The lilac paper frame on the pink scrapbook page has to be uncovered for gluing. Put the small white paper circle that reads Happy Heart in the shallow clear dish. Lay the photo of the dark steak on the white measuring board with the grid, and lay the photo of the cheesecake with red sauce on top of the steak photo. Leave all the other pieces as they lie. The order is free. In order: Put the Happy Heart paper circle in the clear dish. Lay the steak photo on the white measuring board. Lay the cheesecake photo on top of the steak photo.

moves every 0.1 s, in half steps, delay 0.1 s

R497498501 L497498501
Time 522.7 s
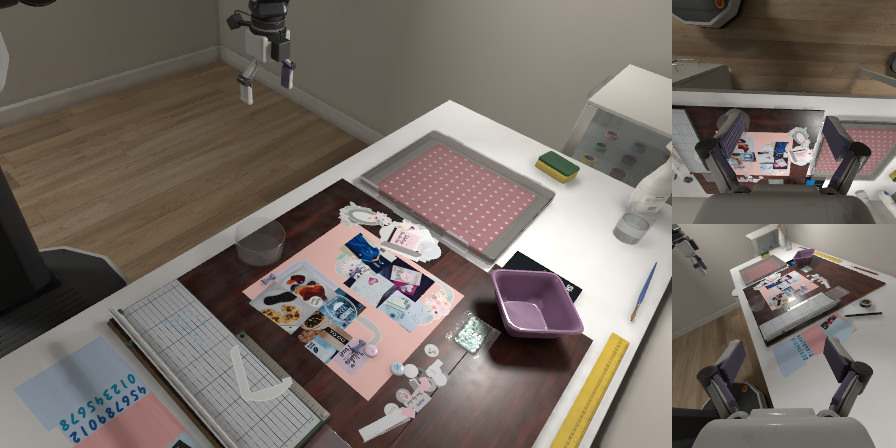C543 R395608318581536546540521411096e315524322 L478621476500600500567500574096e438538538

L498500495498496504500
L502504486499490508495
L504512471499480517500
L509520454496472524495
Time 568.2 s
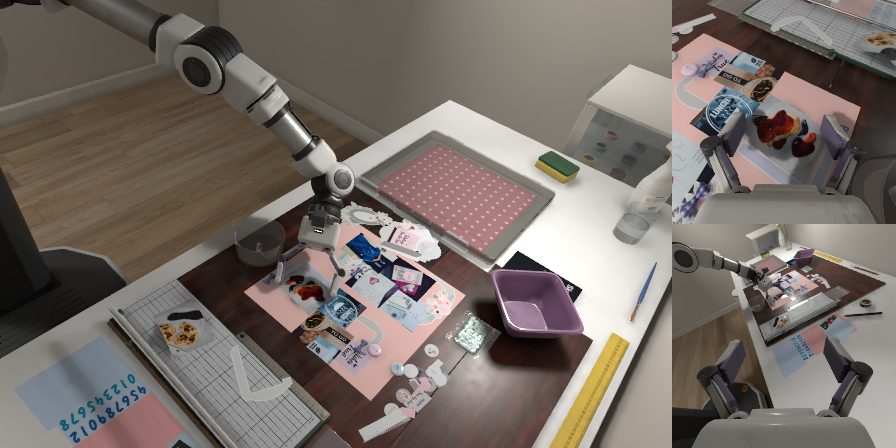C543 R395608318581536546540521411096e314523322 L505674393482557420402500522091e454596456

L498502504
L500500504500500500490
L500500504
L498502504500500500490
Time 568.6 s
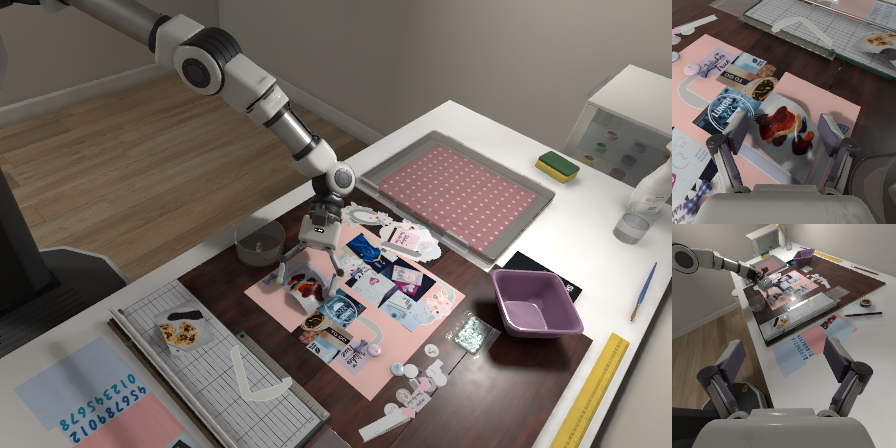C543 R395608318581536546540521411096e314524322 L506673393482557420402500522083e454597457

L498500505503500499490
L498502505502500501492
L500502504
hold
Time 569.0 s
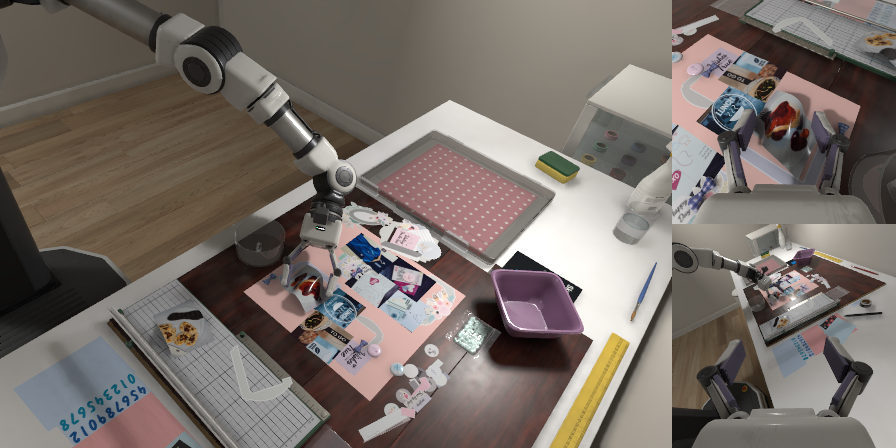C543 R395608318581536546540521411096e314524322 L506673393482557420402500522070e455596457

hold
L497500503502500501505
L497494503
L497486501500500500508
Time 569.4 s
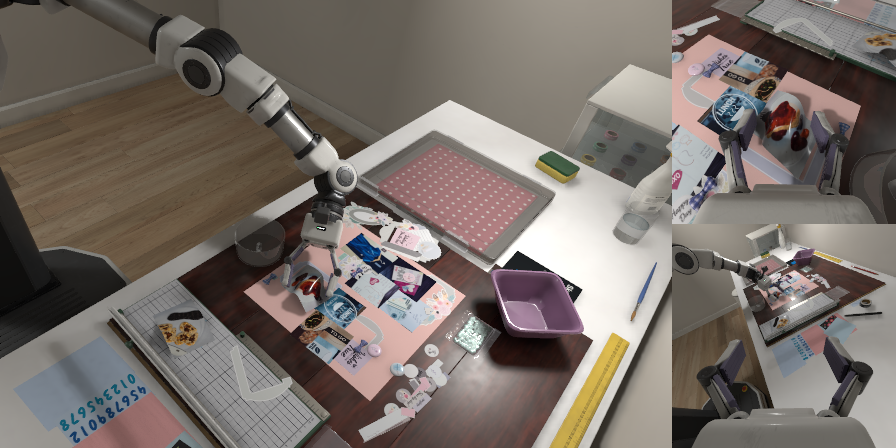C543 R395608318581536546540521411096e314524322 L506673394482557420402500522074e454597457

L496476500
L495470498500498500500
L495464498
L496470498503492499500
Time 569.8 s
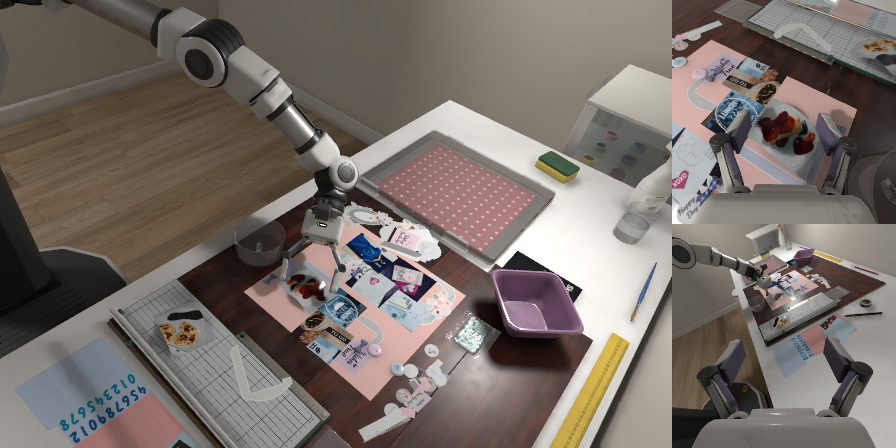C543 R395608318581536546540521411096e314524323 L506670393482557420402500521082e456591457

L500482500506482501500
L500492500510472502500
L497494501510466502500
L497494501510464502500
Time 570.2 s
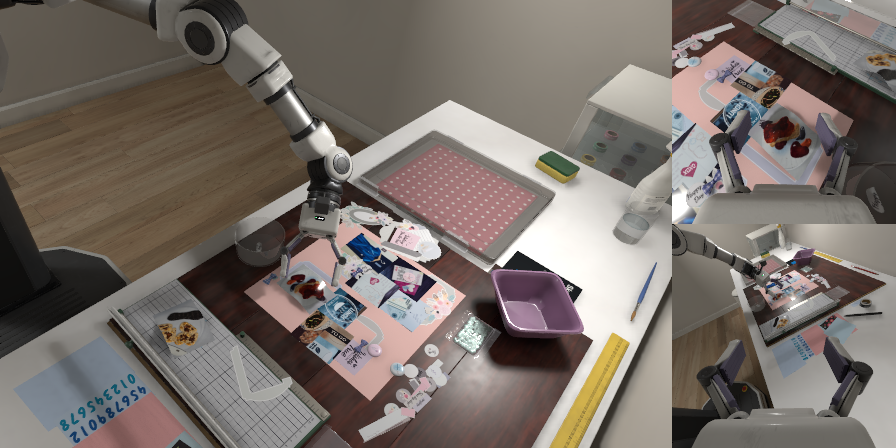C543 R395608318581536546540521411096e314524322 L507666393491560420401499510082e457580456

L497494501512464503500
L500494500512464503500
L500494500512464503500
L499496502513466501500
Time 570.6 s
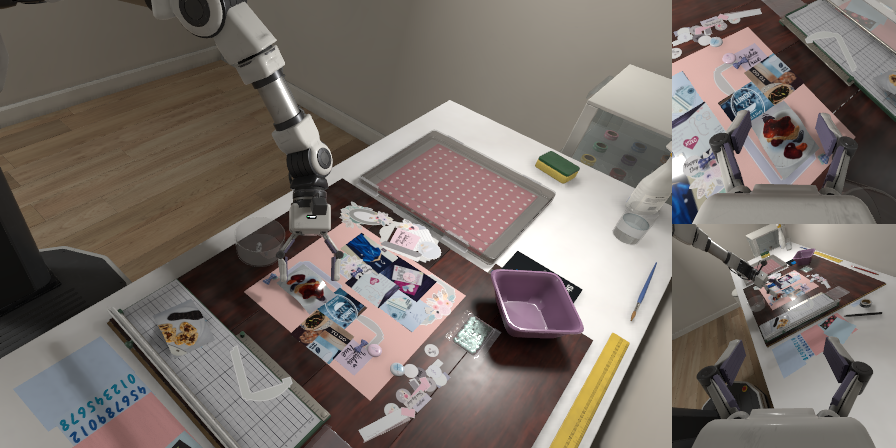C543 R395608318581536546540521411096e314524322 L507665393510565425401497484082e456568455

L497496501513466501500
L497496501512464503500
L498496499510464502500
L499496502510466502500
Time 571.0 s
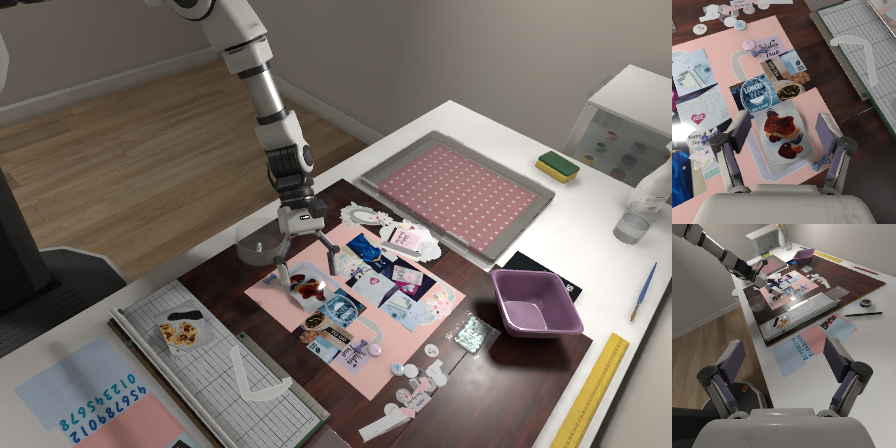C543 R395608318581536546540521411096e314524322 L507665393526571435408497460082e454561451

L497496501510470502500
L497496501508474501500
L497498501506482501500
L497498503504490500500
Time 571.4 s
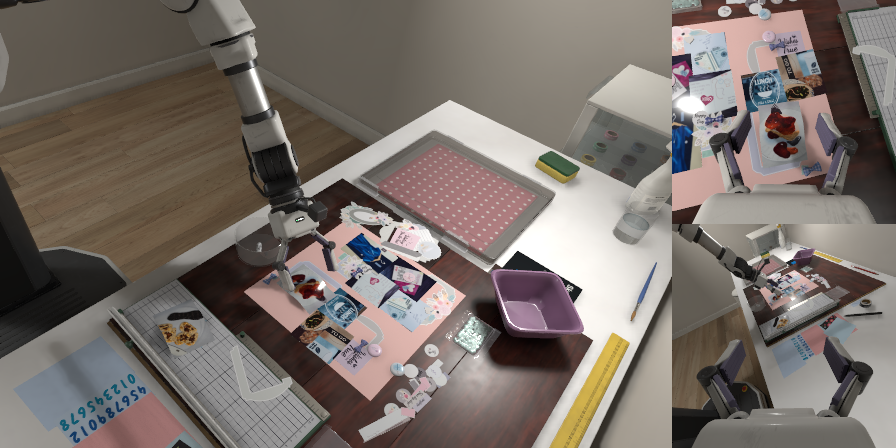C543 R395608318581536546540521411096e314524322 L507664393538576446419499441082e451557446

hold
hold
hold
L497510503500498500500
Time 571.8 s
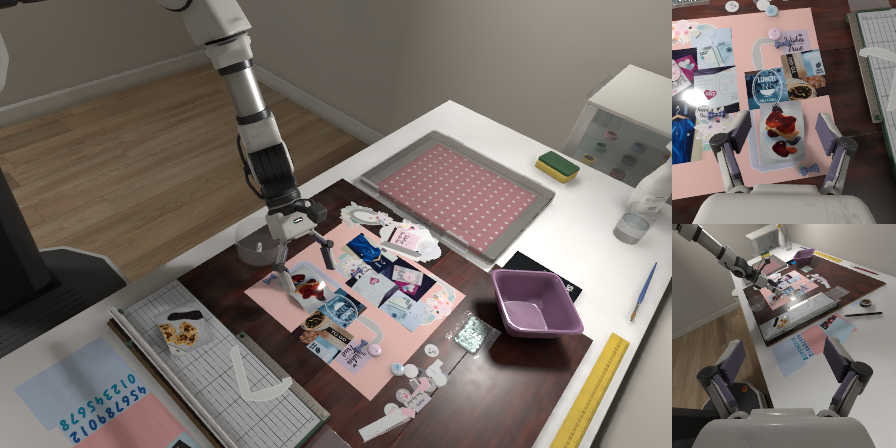C543 R395608318581536546540521411096e314524322 L507664393540577450422500438082e450556445

L496522505500496500500
L495534507
L498534505498498499500
L498530505
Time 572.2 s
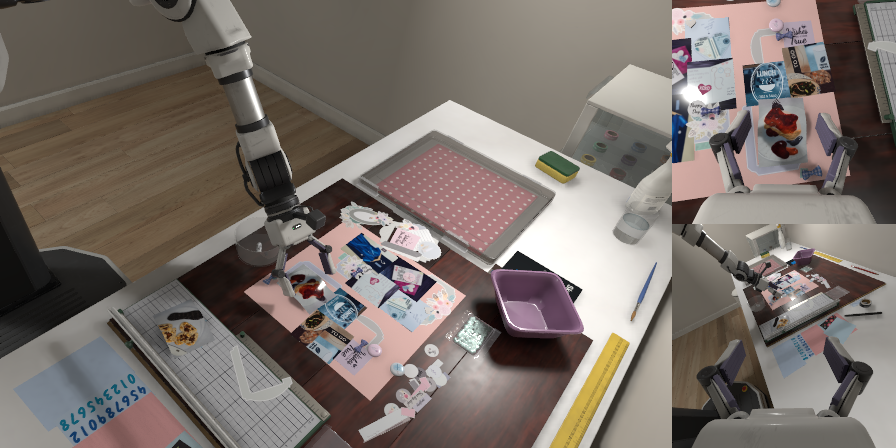C543 R395608318581536546540521411096e314524322 L507671393541577450423500436082e450561444

L497520503500498500492
L496508505
L496498505500500500485
L496496505
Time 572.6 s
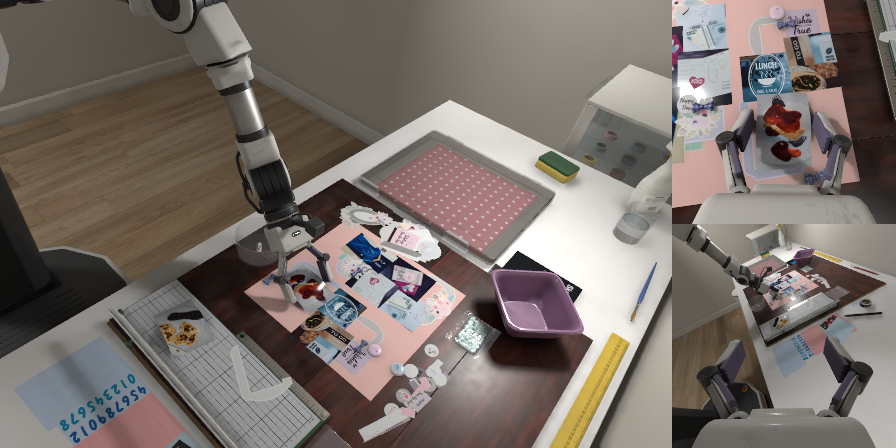C543 R395608318581536546540521411096e314524322 L507673394541577451423500436071e450564443

L496498505
L497498503
L497496503
L497492503
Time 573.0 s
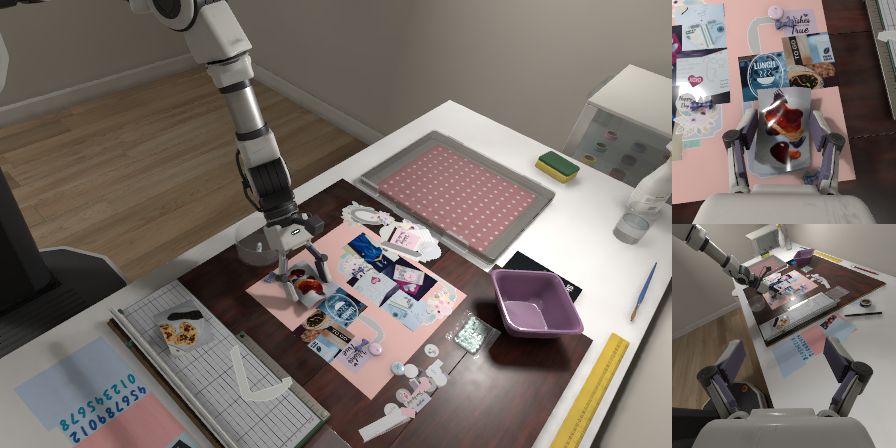C543 R395608318581536546540521411096e314524322 L507673394541577451423500436065e450563444

L497486501
L497476501
L495468502
L497462503
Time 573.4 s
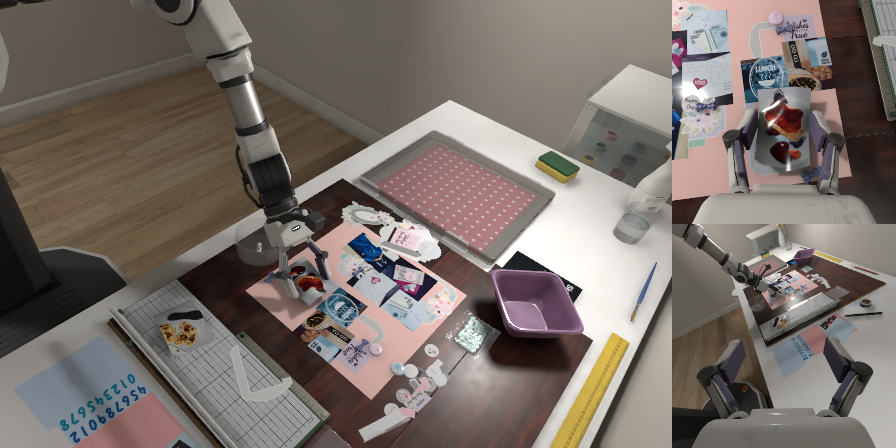C543 R395608318581536546540521411096e314524322 L507670394541577451423500436065e450561444

L497464501
L497476501
hold
hold
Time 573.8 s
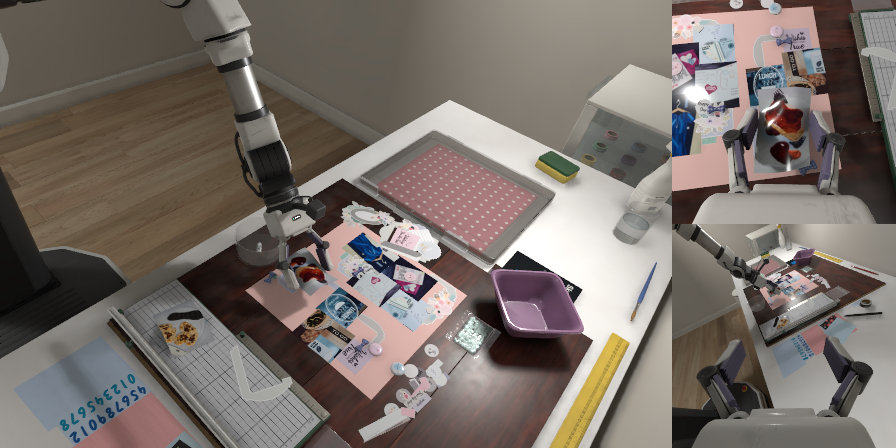C543 R395608318581536546540521411096e314524322 L507664394541577451423500436065e450555446

hold
L483498495500502500500
L465496485500504500500
L442496472500508500500
L427496463500510500500
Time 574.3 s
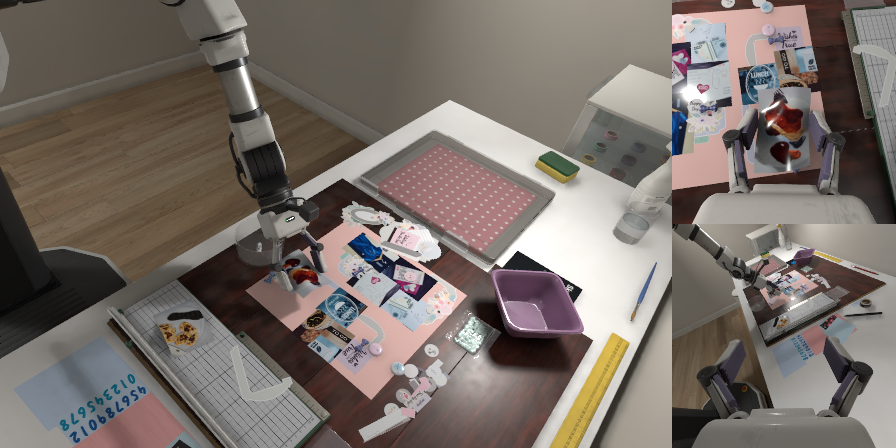C543 R395608318581536546540521411096e314524322 L503664392540577450422500437065e449554444

L411498454500512500500
L405496452500514500500
L402496450500514500500
L402496450498514499500
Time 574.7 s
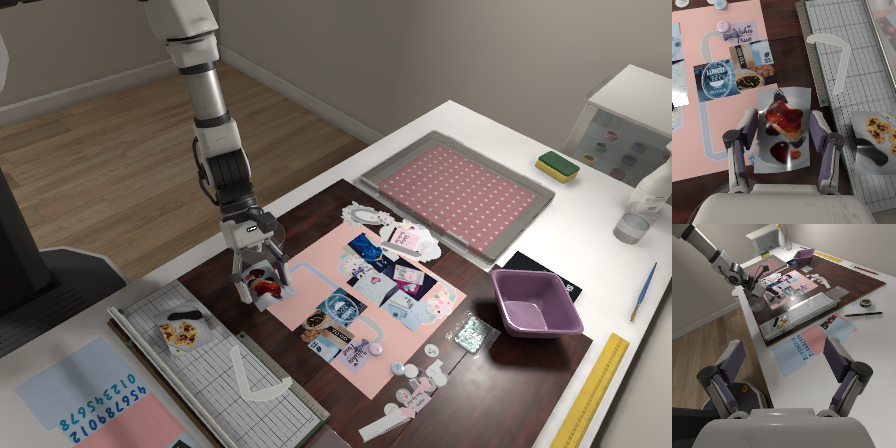C543 R395608318581536546540522411096e314524322 L485663383536577447417500444065e442550435

L404498449498514499500
L404498449500516500500
L409498454499516502500
L416502457499514502500
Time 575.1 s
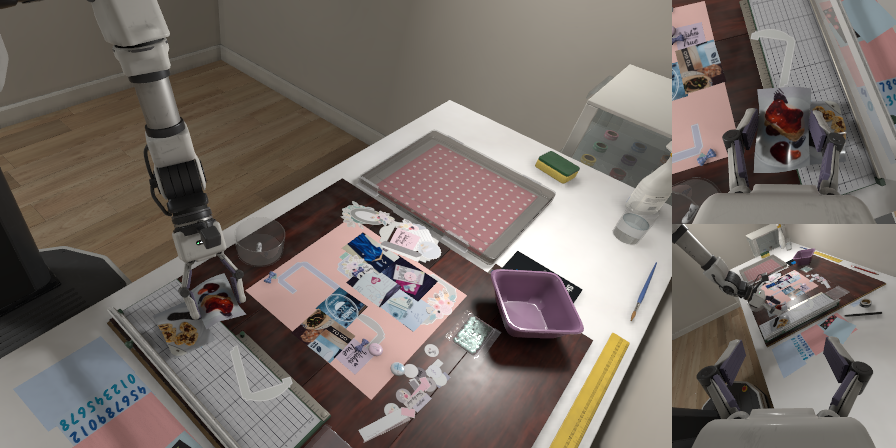C543 R395608318581536546540522411096e314524322 L464663371531577444411501453065e427547420

L441514470499510502500
L463524484
L485528495
L496524500
